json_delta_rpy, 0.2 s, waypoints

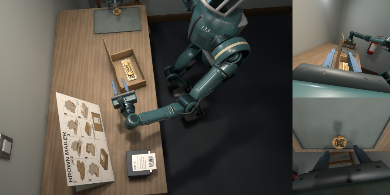R 449 -502 934, 0 -24 -97, 100 1 0, 76. L 603 156 1113, 0 -100 0, -100 0 -1, 39. Base. Camera 647 688 2083, -13 -39 -91, -94 33 0

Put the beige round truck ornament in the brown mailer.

{"right": {"position": {"x": -7.0, "y": 0.0, "z": -31.0}}, "base": {"forward": -0.1, "left": 0.0, "turn_left": 0.0}}
